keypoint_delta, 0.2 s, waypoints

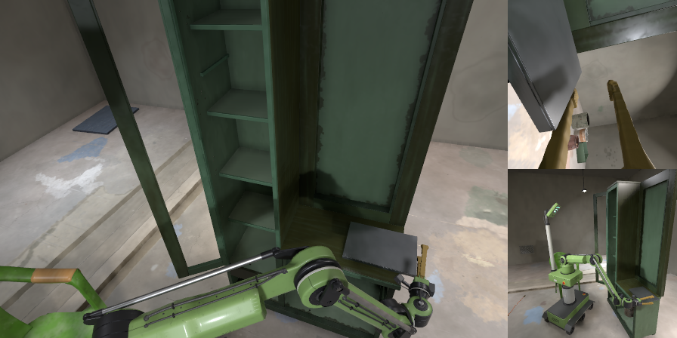R 571 1064 767, 44 2 90, 1 -100 2, 56. Camera 1639, -5 61 79, 100 9 0

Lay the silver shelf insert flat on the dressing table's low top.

R471499514500501500501501500
